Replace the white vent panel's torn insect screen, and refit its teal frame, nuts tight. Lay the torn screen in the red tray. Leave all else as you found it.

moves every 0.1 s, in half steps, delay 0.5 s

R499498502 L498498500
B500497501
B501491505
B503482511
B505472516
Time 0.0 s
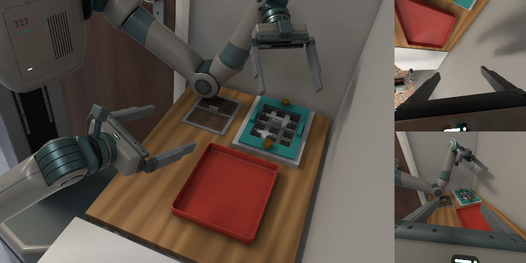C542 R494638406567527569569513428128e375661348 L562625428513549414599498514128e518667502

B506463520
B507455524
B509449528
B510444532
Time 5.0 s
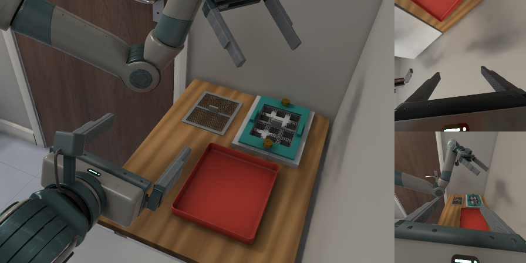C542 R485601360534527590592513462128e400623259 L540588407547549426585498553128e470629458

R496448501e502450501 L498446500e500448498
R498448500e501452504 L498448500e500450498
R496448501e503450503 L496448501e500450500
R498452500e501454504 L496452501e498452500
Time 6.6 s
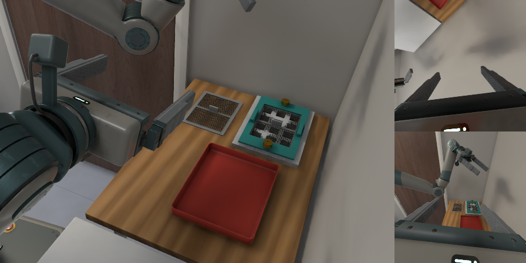C542 R485576360534527590592513462128e400598259 L540562407547549426585498553128e469604458

R471600530487508528488 L519592559545528458485
R464622536484510535500 L525610572555536449500
R462632539482512536487 L526618578561540447486
R460636539482514536500 L526620578561544447500
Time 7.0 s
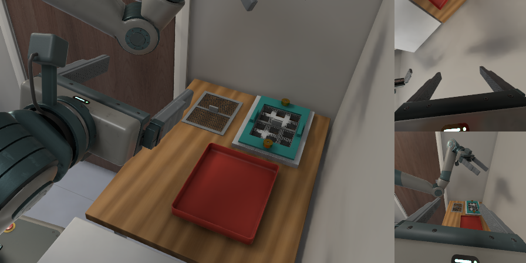C542 R485577361533528590591514462110e399599259 L540563408547550427586495552108e469605460

R460634537482514536496 L526620576561546449485
R459634535480516536500 L526622576562548451500
R459634535480518536500 L526622576563548455486
R460634537480518534500 L526620576563550457500
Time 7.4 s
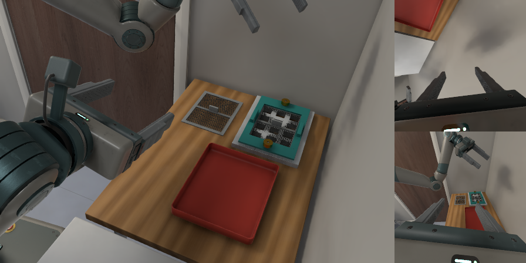C542 R480595366532540586586526456085e397601259 L544580418548557433587461530079e462611475

R461632535481520532494 L526618576564552459485
R466618529482530542500 L526618576564554461500
R470596520483546554491 L526620576565556463500
R476570512486564568500 L526618576563558465500
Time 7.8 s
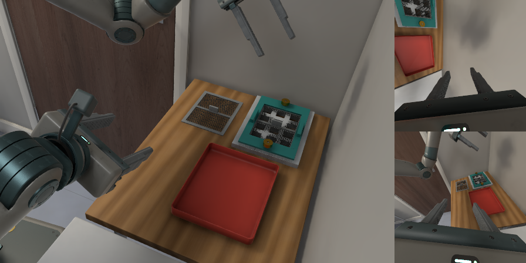C542 R474620372529556578574538445080e397607263 L549602431550565443572432486050e454614490

R483550504486582574492 L524620578564558469500
R485540500484594576500 L524618577565560471500
R485534500483600572491 L524618577563562473500
R485534498482604567500 L526618576564564475500
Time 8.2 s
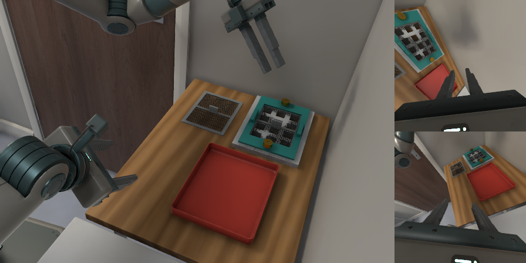C542 R468642378525570567554547430065e398615271 L555624444550573454543433440034e448613501

R485534498478608559497 L527618574565566479500
R485532498477612553500 L526606560556556484500
R487532497473614546500 L524588539538538488500
R485530498471616540500 L521562517521520493500
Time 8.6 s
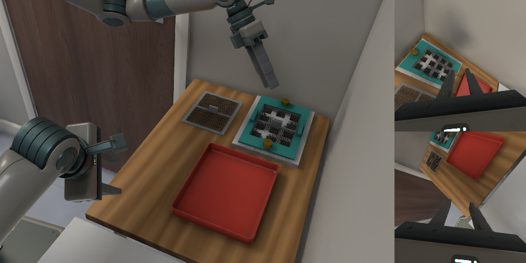C542 R465652380519585549492551414048e404620283 L559645458550580465504458409034e446611506

R485530498469616533500 L515538502
R485524498471602524500e521512581 L510518498
R487518497475580517500e528490546 L503506495
R491510498484550508500e527480518
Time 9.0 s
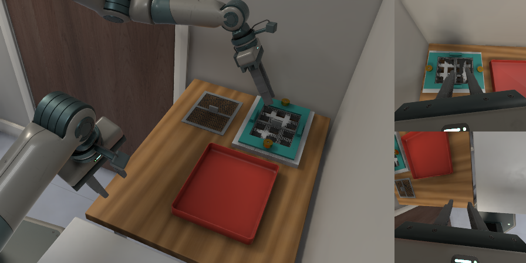C542 R463658379511596528426526438045e410625299 L565666470548584476466493406034e449609505

R497504497490526502500e518484506
hold
hold
hold
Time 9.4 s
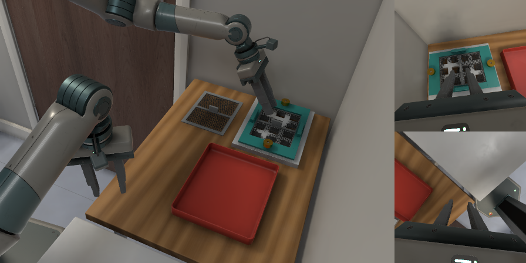C542 R461664379502600506400502496045e413628313 L568674472549585479460500408034e451610501

hold
hold
R496498499 L496494499
L496492499
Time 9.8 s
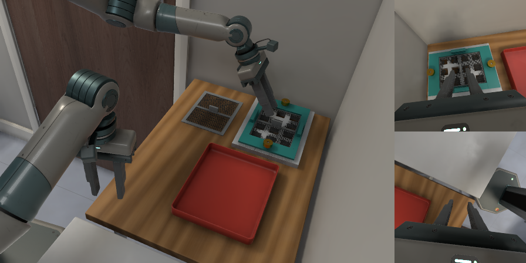C542 R460665379500600500401500513045e415626313 L568674471549585479460500408034e451610501

R495498497
hold
hold
hold
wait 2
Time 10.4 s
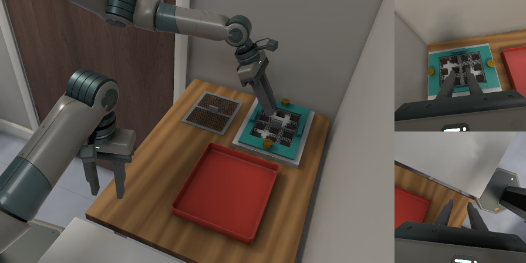C542 R460665379500600500401500513045e415626313 L568673471549585479460500408034e450610501

hold
L503504495500500500497
L506512492500500500494
L514522488
L519530487
L521534486
L520532489
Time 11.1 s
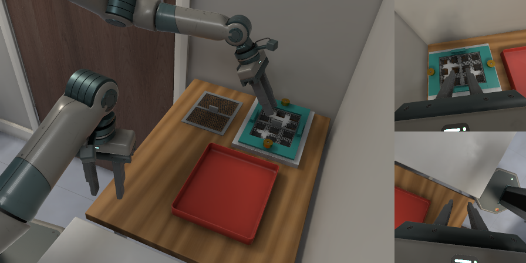C542 R460665379500600500401500513045e415626313 L568674471549585479460500408031e451610501

L515524492502500500500
L509516494
L503508495
hold
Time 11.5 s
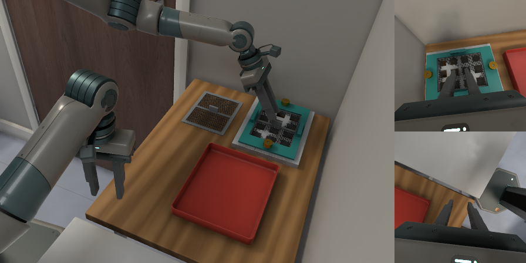C542 R460665379500600500401500513045e415626313 L571679469549585478460499408028e454610495

hold
L498496500500500500472
hold
hold
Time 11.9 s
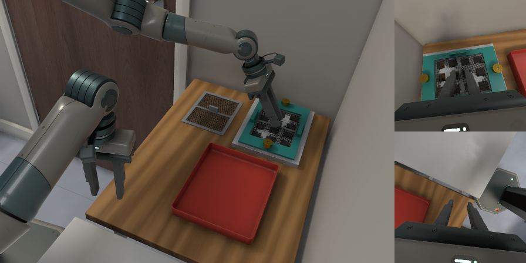C542 R460665379500600500401500513045e415626313 L574683468549585479460500408028e457610490

hold
hold
hold
L498484499
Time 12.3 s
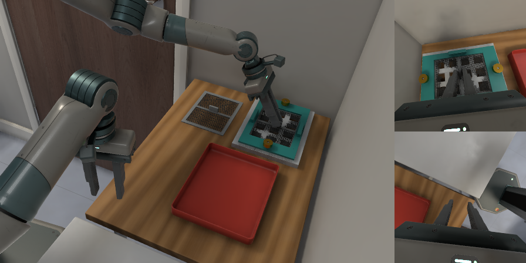C542 R460665379500600500401500513045e415626313 L574683468549585479460500408005e457610490

L498472499
L498448499
R496496499 L495426497
L486412493
L472418489
L444440475
L415466460
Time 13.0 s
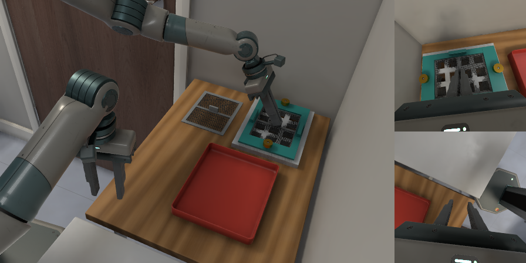C542 R460665379500600500401500513045e415626313 L574682468548585479460500408005e457609491

L393484447
L385490445
L384492443
L385494445
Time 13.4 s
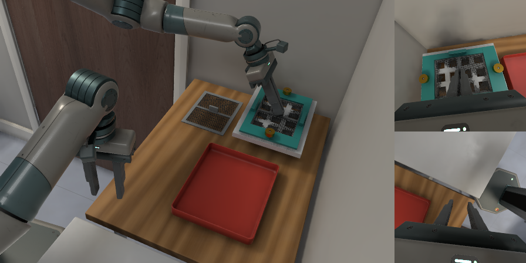C542 R460664379500600500401500513045e415626313 L571669467548585479460500408005e453608499

L384494443
L385494445
L385494445
L385494445
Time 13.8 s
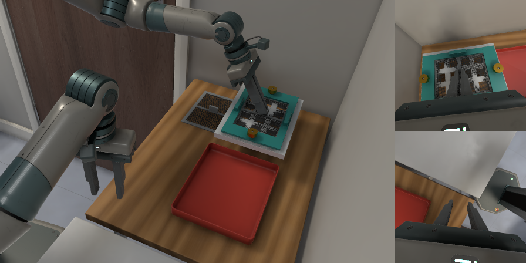C542 R460664379500600500401500513045e415626313 L554667459549585480461501408005e441614508

L385494445
L384494443
L384494443
L384494443
